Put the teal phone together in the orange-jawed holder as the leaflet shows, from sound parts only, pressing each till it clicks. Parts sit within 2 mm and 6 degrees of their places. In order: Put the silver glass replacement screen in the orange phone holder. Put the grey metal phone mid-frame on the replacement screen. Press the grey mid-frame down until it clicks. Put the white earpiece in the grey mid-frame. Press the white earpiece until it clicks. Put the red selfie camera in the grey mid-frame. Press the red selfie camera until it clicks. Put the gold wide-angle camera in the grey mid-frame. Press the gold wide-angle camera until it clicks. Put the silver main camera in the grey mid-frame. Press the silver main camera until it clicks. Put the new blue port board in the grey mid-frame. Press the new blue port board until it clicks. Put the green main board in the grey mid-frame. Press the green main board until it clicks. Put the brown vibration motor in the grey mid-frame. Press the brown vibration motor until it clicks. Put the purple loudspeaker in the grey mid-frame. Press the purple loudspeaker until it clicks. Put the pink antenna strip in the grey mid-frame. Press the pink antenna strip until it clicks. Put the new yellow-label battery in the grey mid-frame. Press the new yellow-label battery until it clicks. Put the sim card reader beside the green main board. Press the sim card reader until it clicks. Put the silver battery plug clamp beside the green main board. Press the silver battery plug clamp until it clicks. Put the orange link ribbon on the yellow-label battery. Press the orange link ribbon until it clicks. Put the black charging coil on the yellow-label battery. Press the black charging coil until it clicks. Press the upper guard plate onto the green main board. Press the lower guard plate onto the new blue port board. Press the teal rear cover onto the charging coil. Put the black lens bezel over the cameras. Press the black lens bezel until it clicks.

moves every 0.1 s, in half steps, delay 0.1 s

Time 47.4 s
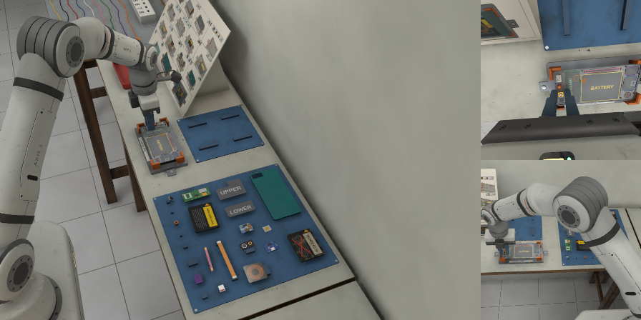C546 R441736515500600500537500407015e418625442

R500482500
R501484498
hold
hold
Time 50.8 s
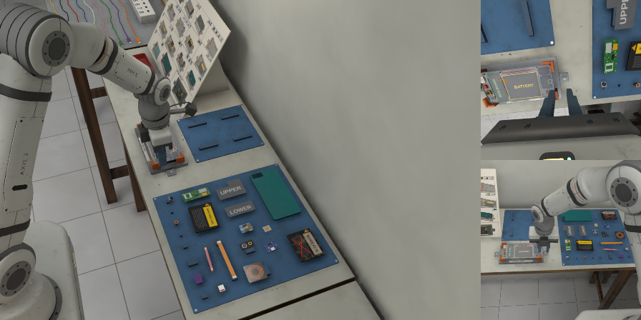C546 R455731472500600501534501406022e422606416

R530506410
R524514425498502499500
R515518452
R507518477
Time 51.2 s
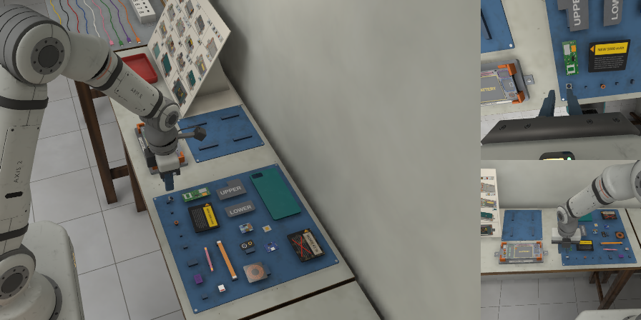C546 R461732453500600501532500405022e424602407

R504512493
hold
hold
hold
hold
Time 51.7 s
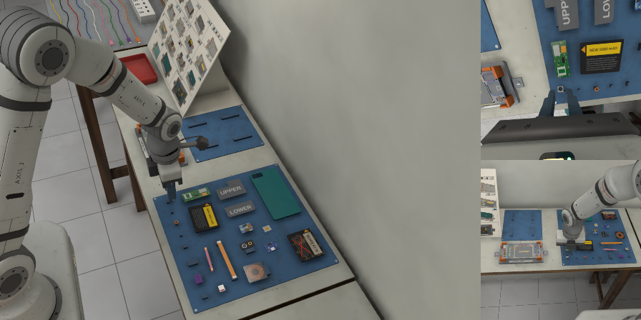C546 R462735450500600500532500405022e426603407

R499512502
R501524503
R502524501
R500514500
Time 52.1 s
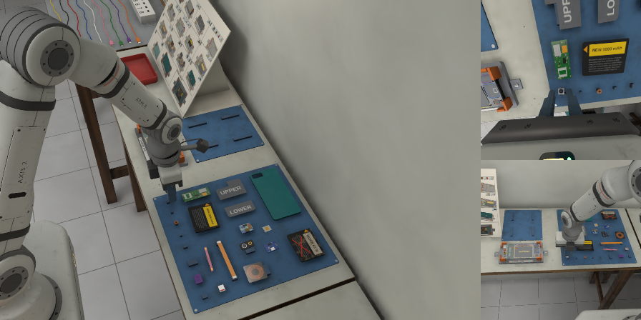C546 R462738451500600500532500405022e427604408

R498506499
R500504500
hold
hold
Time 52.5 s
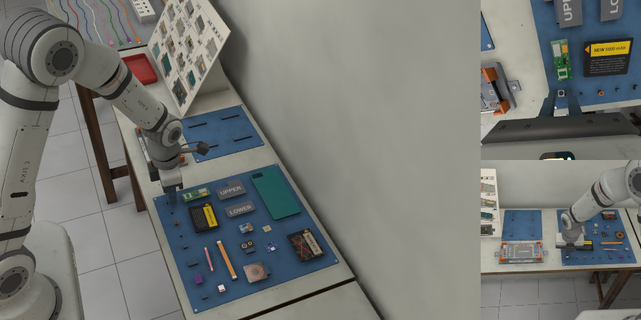C546 R462740450500600500532500405022e428605409

R500500500500500500488
hold
hold
hold
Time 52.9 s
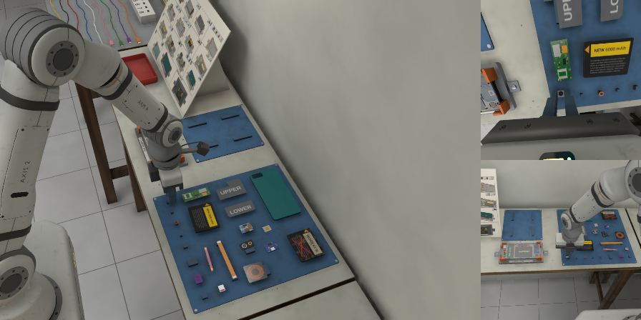C546 R462740450500600500532500405012e428605410

hold
R500500500500500500497
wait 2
R500482500
R501464507501500498500
R505452534502502487500
R510454565503506477500
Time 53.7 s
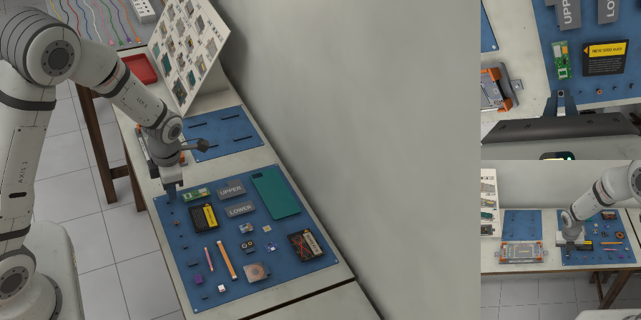C546 R462736451501600500532500405012e426603408

R511470590505508471500
R512488600506510470500
R514498606507510468500
R515500608507508468500
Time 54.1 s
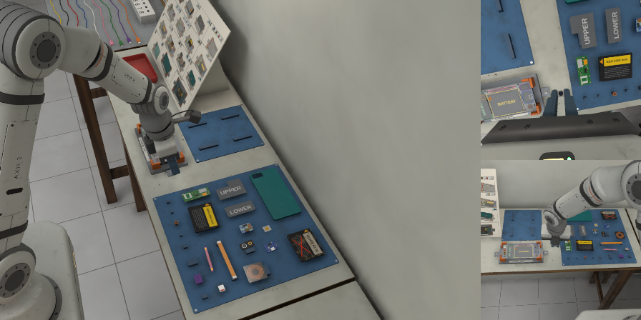C546 R465729468520598502526497403012e421604413

R515500608507508468500
R516502606507508468500
R514508606509508469500
R514516601511508470500
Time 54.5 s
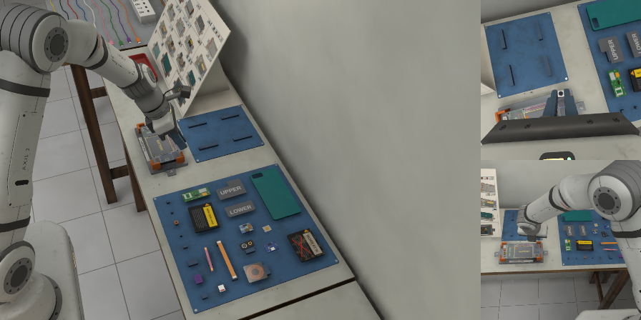C546 R468729491543590505519496402012e418612427

R512530587510508471500
R509542567508506475500
R505540538506504483500
R502530514503502490500
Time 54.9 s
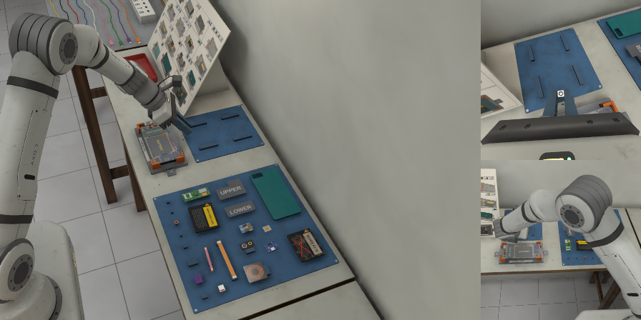C546 R470735510560579507513499401012e416624442

R502516501
R501508498
R501504498
R501502498500500500510
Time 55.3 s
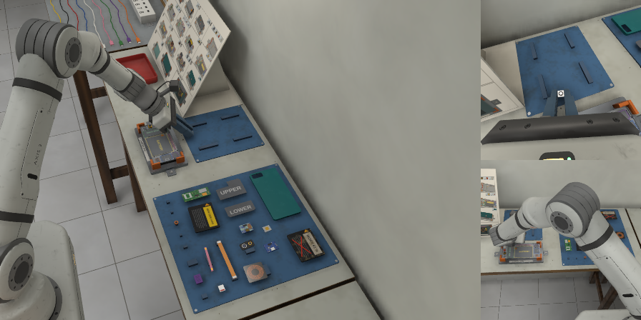C546 R470739512564576508512500401012e416628445

hold
hold
hold
hold
hold
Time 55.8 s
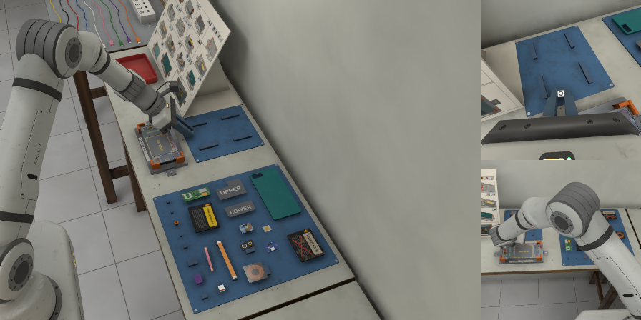C546 R470740512564576508512500401016e416628445

hold
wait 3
R500500500
R500488500501500503500
R502478501499500506500
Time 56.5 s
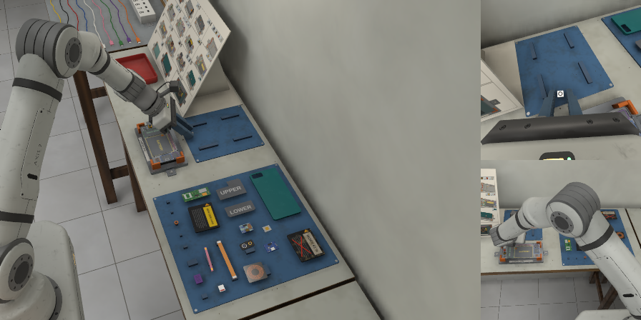C546 R470740512564576508512500401022e416628445

R503480499498500517500
R502490501495500527500
R504494502497500532500
R504496500496500534500
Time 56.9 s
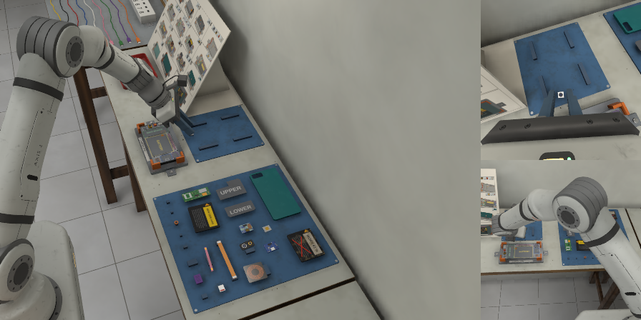C546 R471736512555583506512500401022e418626442

R504496500496500534500
R504498500496500534500
R504500500496500534500
R504500500495500533500
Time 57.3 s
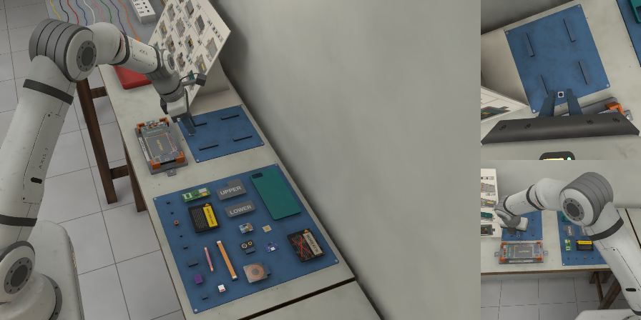C546 R472735512530595504512500401022e424626440

R505500503495500533500
R506502501496500534500
R506504501497500528500
R504506500497500519500
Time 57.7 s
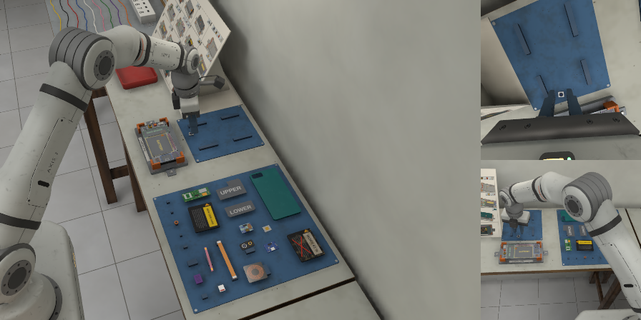C546 R473736512506600501512500401022e431630440

R502504501500500509500
hold
hold
hold
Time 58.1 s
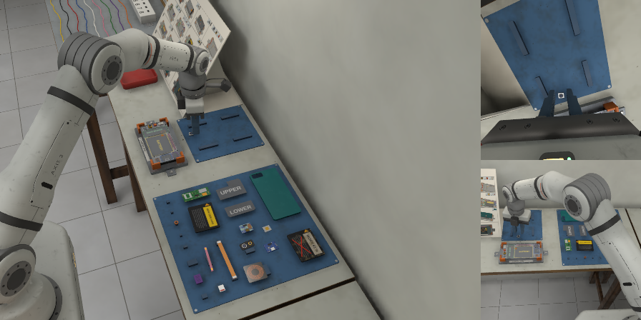C546 R474736512500600501512501401022e435633441

hold
R500510500
R500522500498498499500
R500522500
R499514502
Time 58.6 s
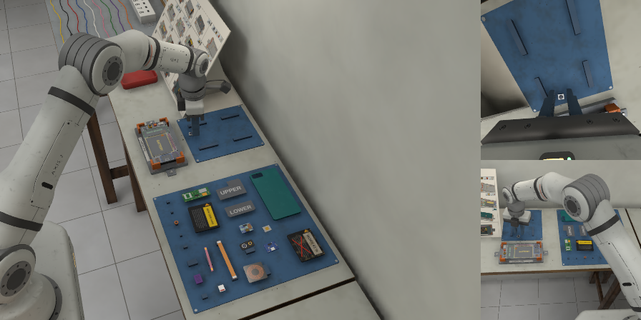C546 R474739512500600500513500401022e435634442

R500508500
hold
hold
R500500500500500500487
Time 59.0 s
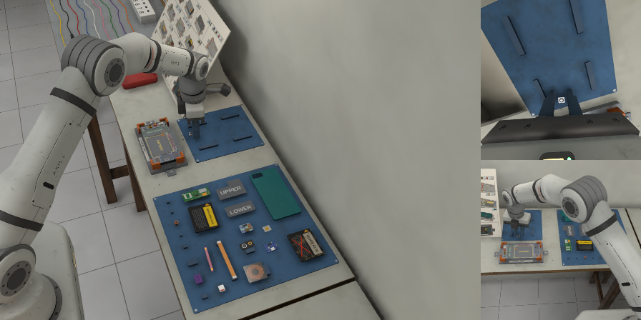C546 R474741512500600500513500401022e435635443

hold
hold
hold
hold
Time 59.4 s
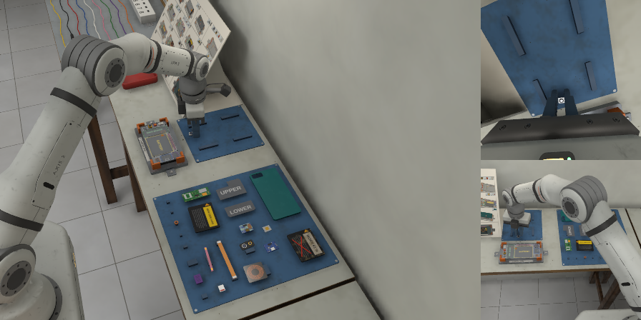C546 R474741513500600500513500401012e435636443

hold
R498480499
R491460500500496500500
R461450503502490501500
R427454503500484500500
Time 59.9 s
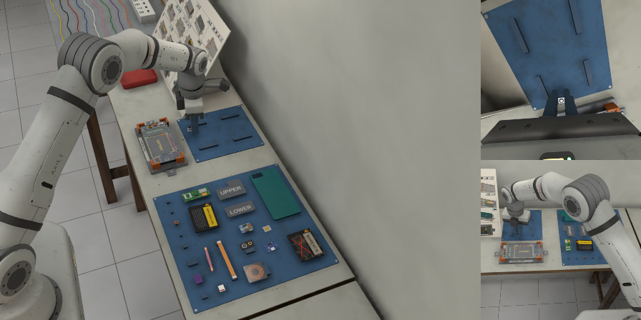C546 R472736513500600500515500401012e434633441

R402470504500480500500
R394486505500478500500
R399500505500478500500
R411508504499482502500
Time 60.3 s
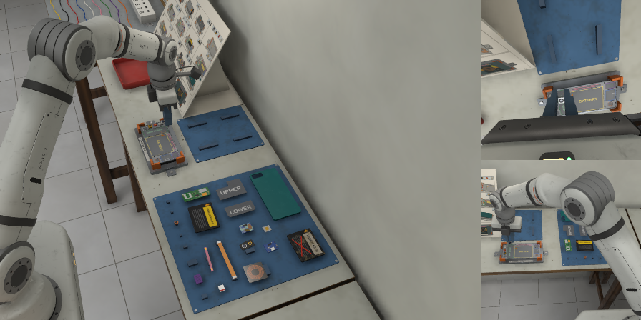C546 R452730514500600500530500405012e424625439

R440514503499488502500
R470516503500494500500
R488512501
hold
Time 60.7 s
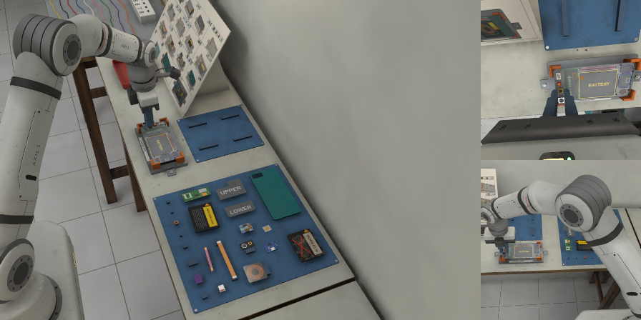C546 R441733514500600500537500407012e417624440

hold
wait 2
R501506498
R503512499
R500514500
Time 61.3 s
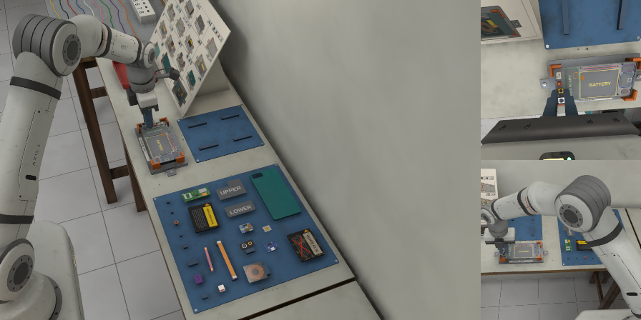C546 R440734514500600500537500407012e417624441

R500508500
R500504500
R500502500500500500505
hold
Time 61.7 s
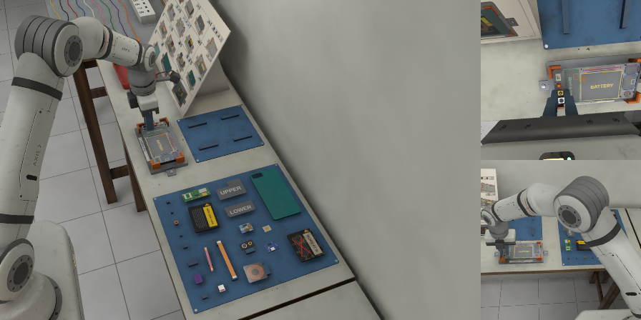C546 R441736514500600500537500407012e418625441

hold
hold
R500498500
R500490500
R500480500500500500483
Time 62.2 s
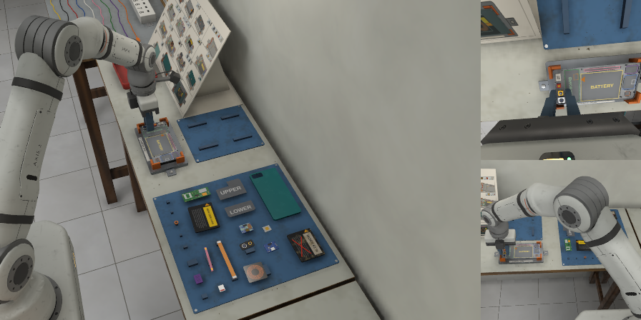C546 R441736514500600500537500407017e417625442

R500484500
hold
hold
hold
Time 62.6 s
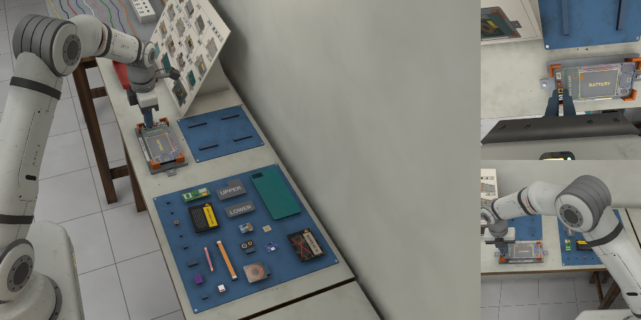C546 R441734514500600500537500407003e417624441

hold
R498498499
R488500492
R479500487
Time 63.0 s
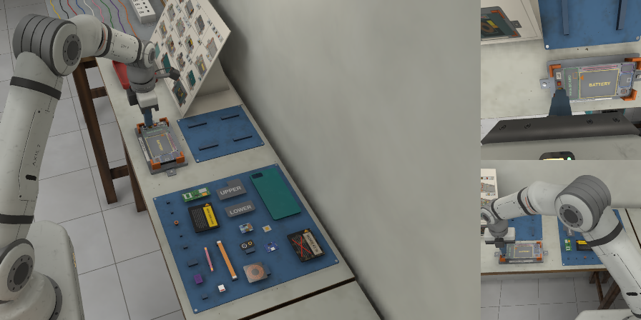C546 R440733514500600500537500407000e417624441

R484504492
R495506497
R500510500
R500510500
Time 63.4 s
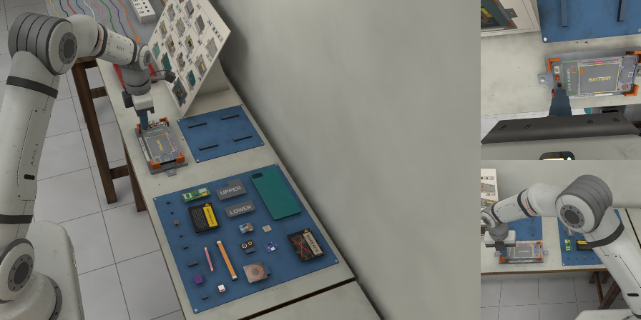C546 R438735513500600500537500407000e416623440

R500510500
R500512500
R500516500
R500520500
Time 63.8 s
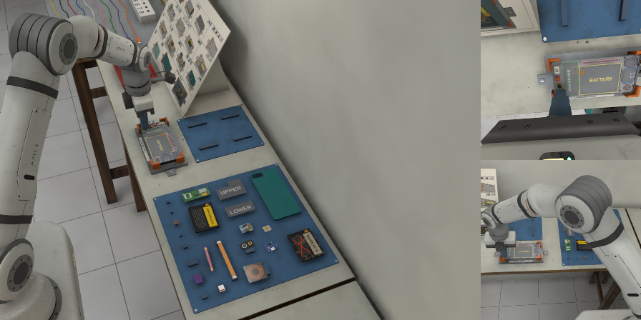C546 R438735513500600500537500407000e416623440

hold
hold
R500508500
R501496498
R505480494500496500500
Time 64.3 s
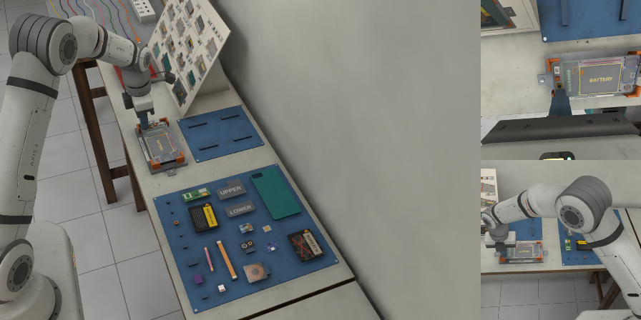C546 R438735513500600500537500407000e416623440

R515468483500490500500
R537474458500480500500
R557488435500468500539
R569496421500462500500
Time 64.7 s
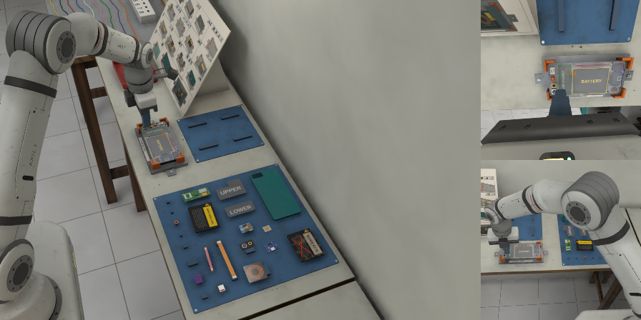C546 R440731510500600500542500409000e417619436

R571498417500462500500
R573500418500462500500
R573500418499460502500
R573500418498460499500
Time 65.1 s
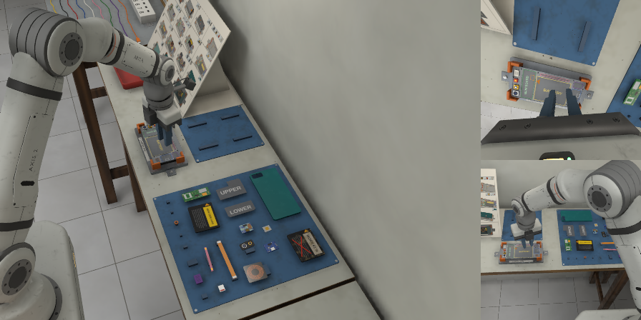C546 R457730491500600501567501426024e424614427

R573500418498462499500
R573500418500462500500
R573500418500460500500
R573500418500460500500
